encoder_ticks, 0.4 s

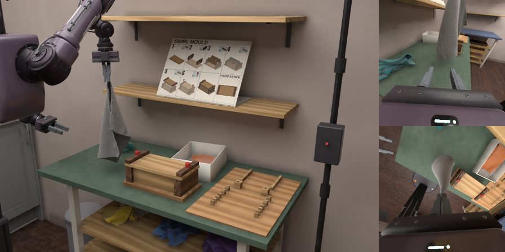R joints 136 7 -128 85 -74 52 -59, 495 -76 1310, -11 -8 -99, 57 -82 0, 3. L joints 68 65 -121 85 18 48 -121, 476 214 1033, 25 -92 -31, -97 -26 0, 41. Torso joints 932. Base. Camera -702 -1145 1588, 84 46 -30, 48 -88 0
3591,2130,590,3014,1206,2639,1372,3,2817,2785,669,3011,2251,2595,677,41,932,0,0,2048

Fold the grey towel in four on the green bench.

3579,2139,597,3001,1205,2648,1547,0,2813,2777,666,3036,2250,2564,667,41,932,0,0,2048
